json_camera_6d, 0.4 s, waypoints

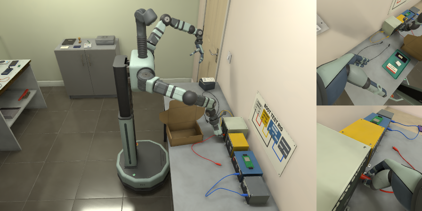R 452 206 1549, 50 49 71, -1 83 -56, 0, tips 10 31 104, 13 49 106, 6 38 53, -8 36 47. L 306 -386 1795, -59 81 6, -80 -57 -18, 81, tips 13 10 103, 18 -89 104, 3 -89 105, -11 -90 102. Base. Camera 1150, -1 -80 -60
{"right": {"position": [0.452, 0.206, 1.549], "rotation": [0.865, -0.278, -0.418, -0.006, 0.827, -0.562], "gripper": 0.000, "thumb": [0.010, 0.031, 0.104], "index": [0.013, 0.049, 0.106], "middle": [0.006, 0.038, 0.053], "ring": [-0.008, 0.036, 0.047]}, "left": {"position": [0.306, -0.386, 1.795], "rotation": [0.112, 0.155, -0.982, -0.801, -0.570, -0.181], "gripper": 0.081, "thumb": [0.013, 0.010, 0.103], "index": [0.018, -0.089, 0.104], "middle": [0.003, -0.089, 0.105], "ring": [-0.011, -0.090, 0.102]}, "base": [0.000, 0.000, 0.000]}

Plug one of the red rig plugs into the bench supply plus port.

{"right": {"position": [0.464, 0.203, 1.553], "rotation": [0.860, -0.285, -0.424, 0.001, 0.830, -0.557], "gripper": 0.000, "thumb": [0.020, 0.057, 0.092], "index": [0.019, 0.021, 0.091], "middle": [0.006, 0.038, 0.054], "ring": [-0.008, 0.036, 0.046]}, "left": {"position": [0.308, -0.385, 1.795], "rotation": [0.112, 0.155, -0.981, -0.801, -0.570, -0.182], "gripper": 0.081, "thumb": [0.013, 0.010, 0.103], "index": [0.018, -0.089, 0.104], "middle": [0.003, -0.089, 0.105], "ring": [-0.011, -0.090, 0.102]}, "base": [0.000, 0.000, 0.000]}
